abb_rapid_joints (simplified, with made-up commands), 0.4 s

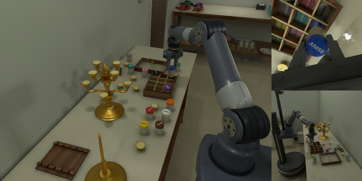R joints 60 60 42 0 78 -14, 373 -538 147, -1 0 -100, -71 -70 0, 41. Torso joints 507. Base. Camera 263 566 729, 24 -79 -57, -96 -29 0
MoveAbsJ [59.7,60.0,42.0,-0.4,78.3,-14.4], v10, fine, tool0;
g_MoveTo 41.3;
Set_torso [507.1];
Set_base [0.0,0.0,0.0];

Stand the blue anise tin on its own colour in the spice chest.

MoveAbsJ [59.4,62.8,43.6,-0.4,73.9,-14.1], v150, fine, tool0;
g_MoveTo 32.4;
Set_base [-0.1,-0.1,0.0];
